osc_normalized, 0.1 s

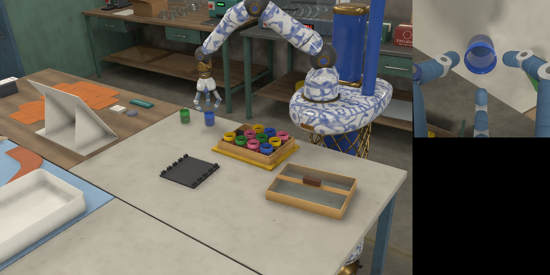R 281 -451 92, -1 1 -100, 21 -98 -1, 60, tips 0 -38 146, 33 19 146, -33 19 146. Base. Camera 1552 794 887, -62 -62 -47, -68 73 -8

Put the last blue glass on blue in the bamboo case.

[0.002, 0.002, -0.050, 0.000, 0.000, 0.000, 0.23, 0.000, 0.006, 0.000, -0.006, -0.006, 0.000, 0.006, -0.006, 0.000, 0.000, 0.000, 0.000]
